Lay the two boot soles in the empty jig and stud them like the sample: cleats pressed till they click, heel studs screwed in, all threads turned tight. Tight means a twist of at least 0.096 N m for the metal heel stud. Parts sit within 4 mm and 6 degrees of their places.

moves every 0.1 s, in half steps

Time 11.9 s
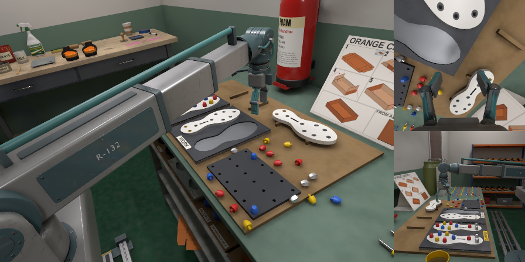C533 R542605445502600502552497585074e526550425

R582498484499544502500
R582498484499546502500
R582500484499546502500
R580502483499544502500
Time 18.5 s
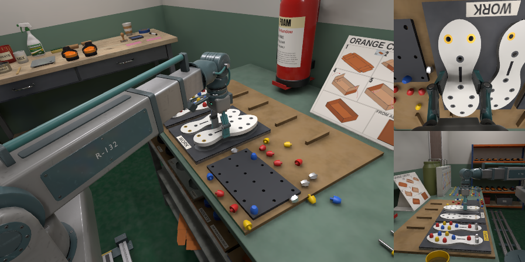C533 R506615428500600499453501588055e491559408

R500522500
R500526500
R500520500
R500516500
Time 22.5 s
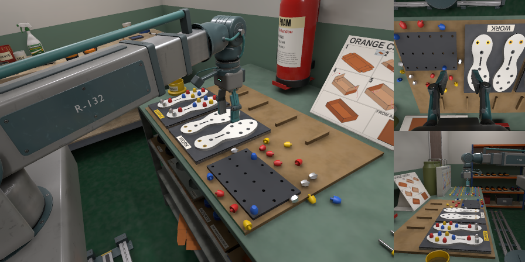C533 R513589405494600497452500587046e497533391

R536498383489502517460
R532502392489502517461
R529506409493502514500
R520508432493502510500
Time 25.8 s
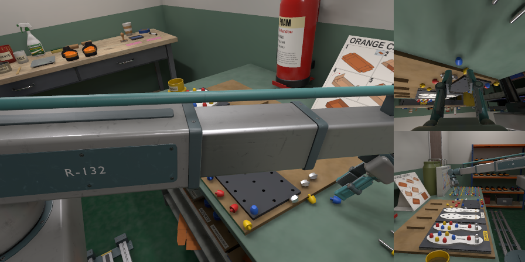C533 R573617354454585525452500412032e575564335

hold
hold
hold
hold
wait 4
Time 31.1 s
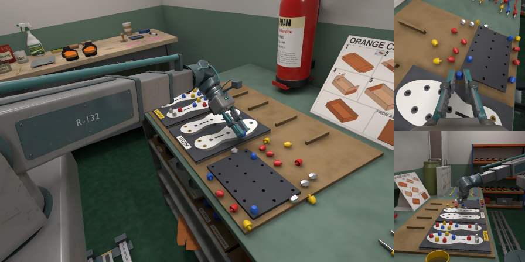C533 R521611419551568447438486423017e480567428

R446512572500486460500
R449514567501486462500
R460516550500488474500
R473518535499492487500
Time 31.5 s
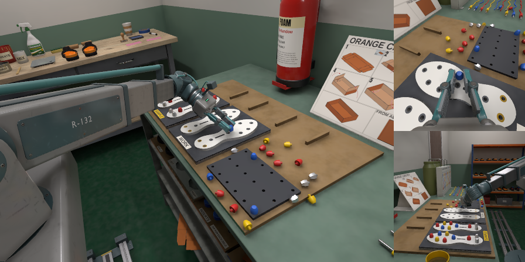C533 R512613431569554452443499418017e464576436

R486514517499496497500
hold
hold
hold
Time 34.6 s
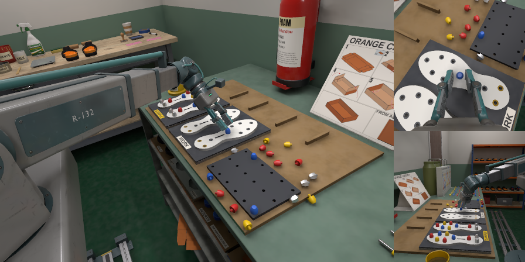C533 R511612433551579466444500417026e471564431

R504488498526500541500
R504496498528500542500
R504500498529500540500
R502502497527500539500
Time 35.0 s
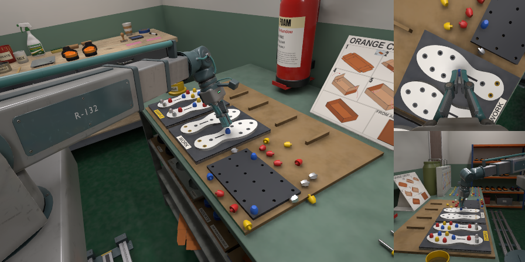C533 R512611432529594480444500417000e481555423

R504502498527500539500
R504504498526500541500
R505504496526500541500
R504506498523500534500
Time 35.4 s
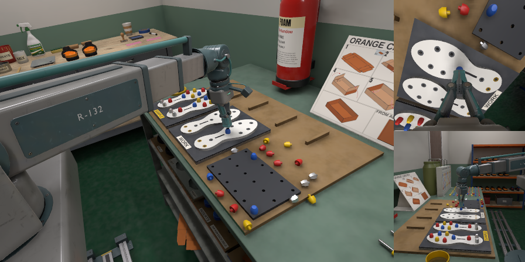C533 R512612432509599493444499417000e493552415

R501510498
R500516500
R500518500
R500520500
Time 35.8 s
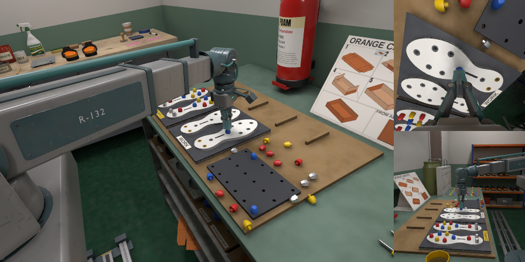C533 R512614432500600500444500417000e497554412

R501520498
R500526500
R502530501
R500532500
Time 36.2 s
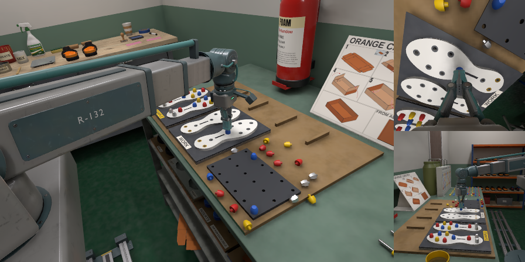C533 R512614432501600500444500417000e497554412

hold
hold
hold
R501514498
R502496497499500502526
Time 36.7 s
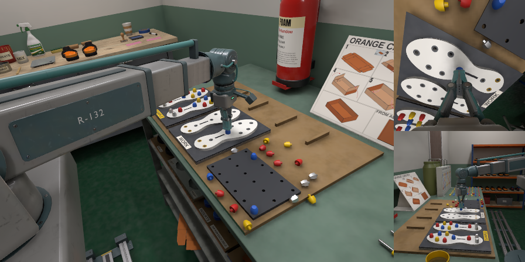C533 R512614432500600500444500417000e497554412

R510484480500500500500
R521476461501500498500
R534474429502498497500
R546480408
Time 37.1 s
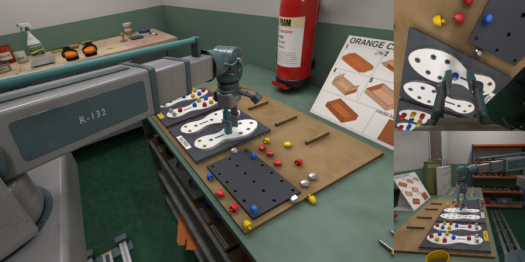C533 R516611424501600501445501417032e499552407

R554490392501498498500
R556498389
R551508397
R542514413497500501500
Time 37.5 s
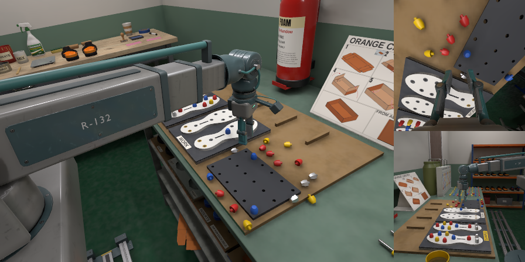C533 R525611406501600502445502416032e505551390

R530518439
R519518460496502502500
R510514480
hold
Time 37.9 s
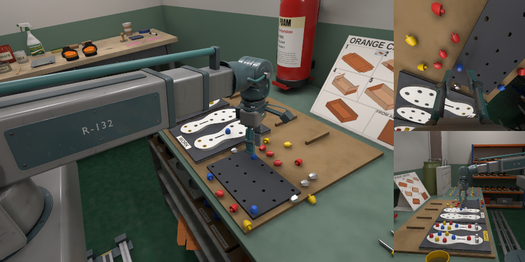C533 R529613399500600500445500417032e509553383

hold
hold
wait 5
R500518500
R500532500
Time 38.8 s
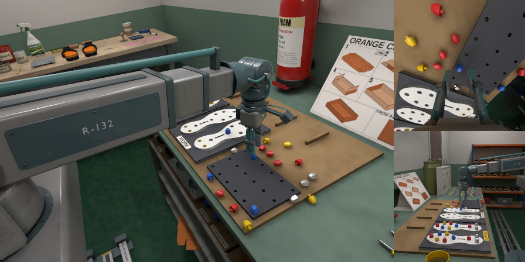C533 R529614399500600500445500417032e509554383

R500538500
R500532500
R500524500
R500516500
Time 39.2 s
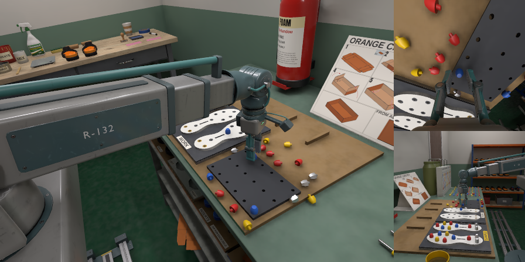C533 R529620399500600500445500417032e510559383

R500510500
hold
hold
R500500500500500500468
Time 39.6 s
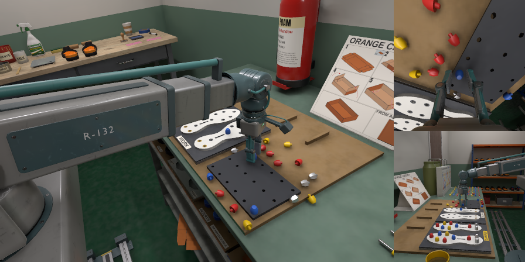C533 R529621399500600500445500417032e510560383

hold
hold
hold
hold
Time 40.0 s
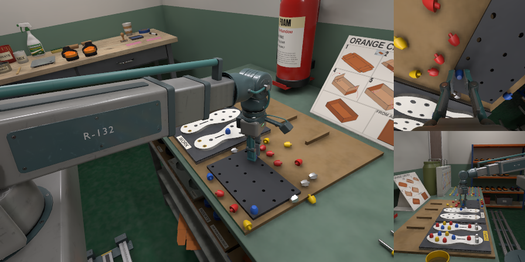C533 R529621399500600500445500417018e510560383

hold
hold
hold
R500490500
R501478503
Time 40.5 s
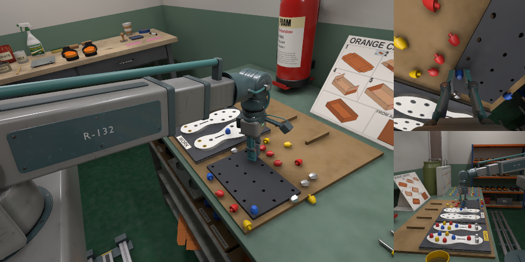C533 R529621399500600500445500417018e510559383

R498466518501500498500
R496462538504500498500
R495464571
R493472598504500498500
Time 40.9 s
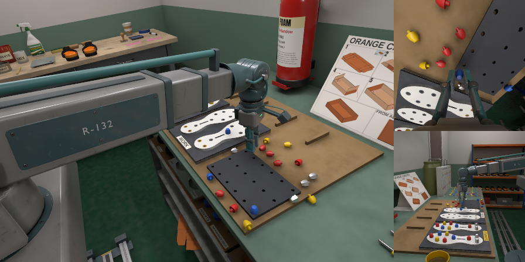C533 R528615404501600501445502417018e509554387

R490480618
R490488625500500500500
R489494627
R490498625499502502500
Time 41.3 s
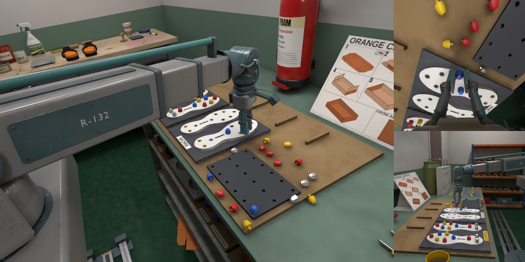C533 R527612425502600501445502417018e509552406

R489504612499502502500
R490508596498502503500
R493510569
R497512546499498502500
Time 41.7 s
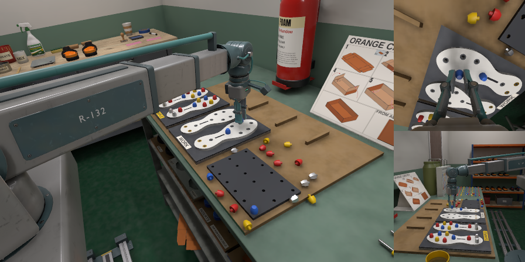C533 R525613441501600500444500417018e509553423

R499508523
hold
R501502503502500501500
hold
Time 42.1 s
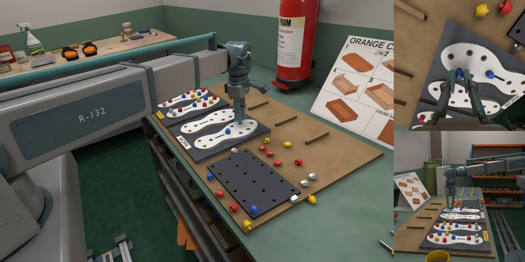C533 R525614445500600500445500417018e510554426

R500500500
hold
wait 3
R500504500
R500508500
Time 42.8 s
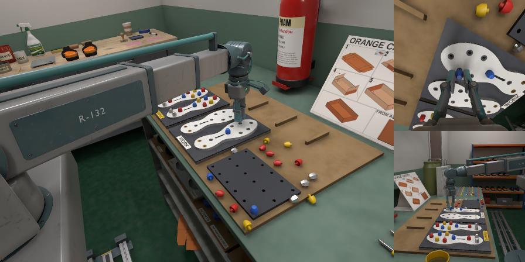C533 R525614445500600500445500417018e510554426

R500510500
R500510500
R500512500
R500514500
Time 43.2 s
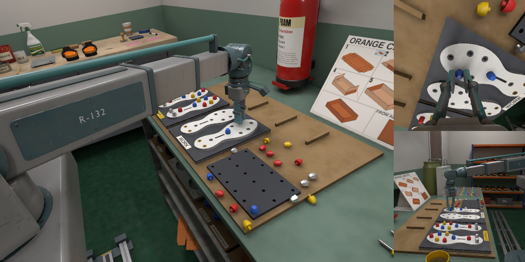C533 R525616445500600500445500417018e510556426

hold
hold
hold
R500502500500500500510
R500502500500500500508
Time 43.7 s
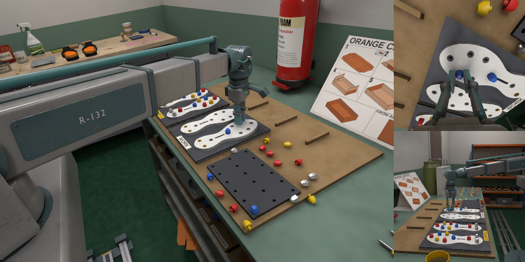C533 R525617445500600500445500417018e510557426

hold
hold
hold
hold
R500498500
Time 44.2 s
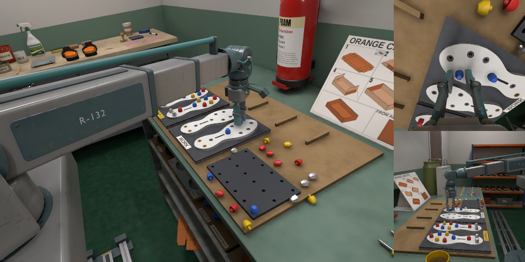C533 R525617445500600500445500417026e510557426

R500488500
R500476500
R500468500
R500470500
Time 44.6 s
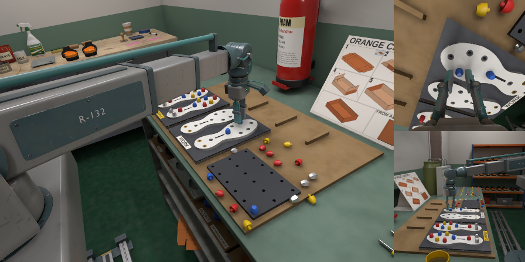C533 R525614445500600500445500417026e510554426

R500480500
hold
hold
R500500500500500500474
hold
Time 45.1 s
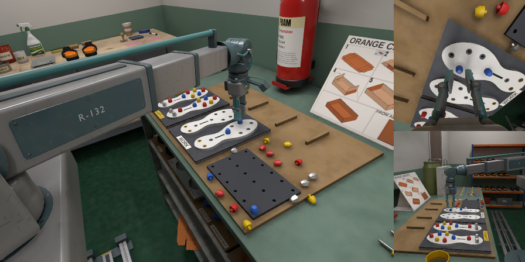C533 R525612445500600500445500417026e510552426

hold
hold
hold
hold
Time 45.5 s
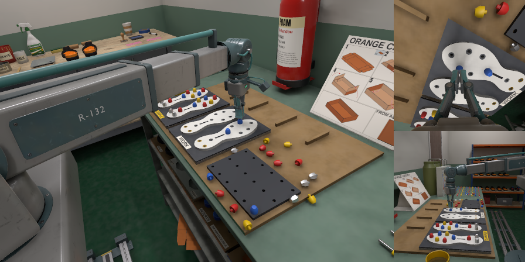C533 R525612445500600500445500417000e510552426

hold
R500506500
R500514500
R500518500
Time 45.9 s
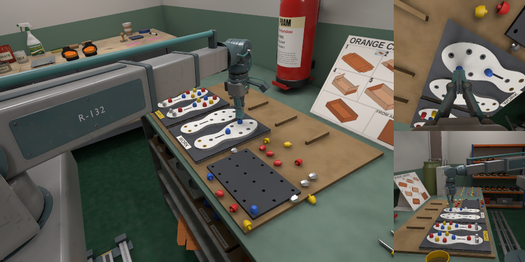C533 R525613445500600500445500417000e510553426

R500520500
R500520500
R500522500
R500528500
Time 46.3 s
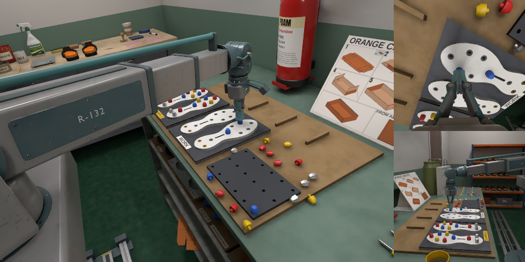C533 R525614445500600501445501417000e510555426

R500530500
R500532500
hold
hold
R499514502
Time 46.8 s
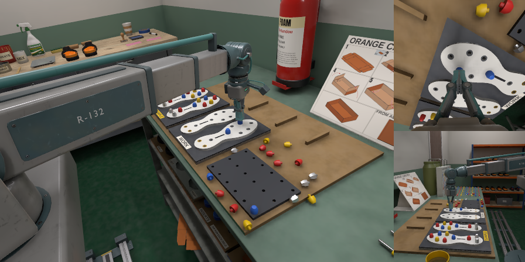C533 R525614445501600501445501417000e510555426

R501496498497500501518
R503482488498498492500
R509470472500496481500
R513466454501494469500
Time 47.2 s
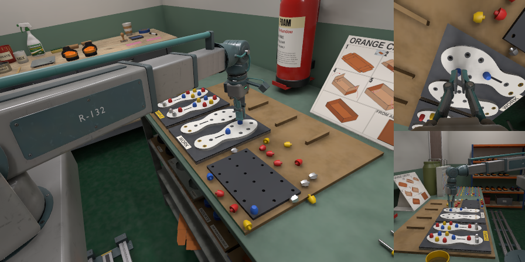C533 R526611443507600501446504416014e508553424

R518472443499492461500
R523482436497490457500
R523486432495488456500
R523488429494486458500
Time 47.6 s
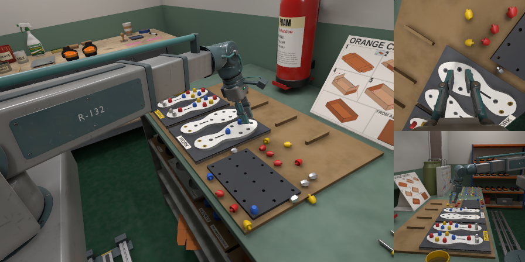C533 R530608432531595500453515413024e498551413

R524492427492484457500
R525494425490482457500
R523496424490482457500
R523498424487480461500
